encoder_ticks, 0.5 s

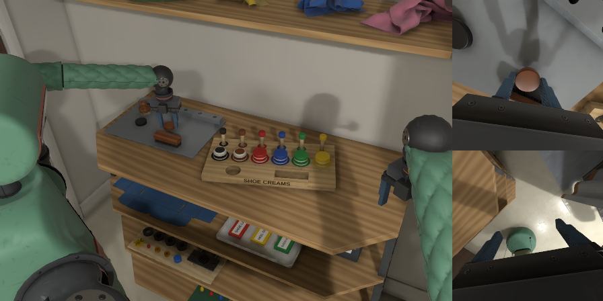R joints 70 48 -52 107 -97 115 -128, 752 -288 1080, 0 0 -100, 0 -100 0, 110. L joints 73 86 -86 100 86 -77 62, 635 688 844, 0 0 -100, 73 -69 0, 48. Torso joints 639. Camera 101 -636 1773, 41 68 -61, 84 -54 -5
2850,2598,1456,3261,946,3360,596,110,2877,3022,1073,3191,3030,1170,2752,48,639

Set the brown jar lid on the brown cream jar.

2850,2597,1456,3260,945,3360,596,110,2946,2977,1054,3286,3022,1113,2889,42,639
